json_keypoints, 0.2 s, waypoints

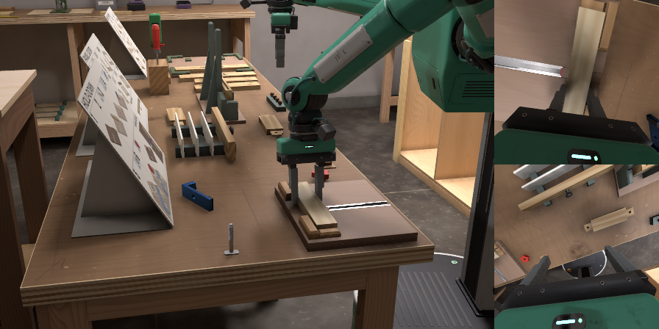R 533 -1 236, 0 0 -100, 0 -100 0, 110. L 488 442 34, -4 17 -99, 98 21 0, 39. Base. Camera 578 1480 503, 3 -93 -36, -100 -3 -1
{"right": {"points": [533.6, -0.3, 355.7, 533.5, 64.4, 235.5, 533.5, -65.6, 235.8]}, "left": {"points": [492.1, 421.7, 152.5, 516.7, 447.7, 34.2, 458.8, 435.5, 34.3]}, "base": [0.0, 0.0, 0.000]}

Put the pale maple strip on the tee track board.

{"right": {"points": [533.8, -0.3, 355.6, 533.6, 64.5, 235.5, 533.6, -65.5, 235.7]}, "left": {"points": [493.5, 421.6, 153.2, 525.3, 449.1, 34.8, 452.8, 433.8, 35.0]}, "base": [-0.1, -0.1, 0.000]}
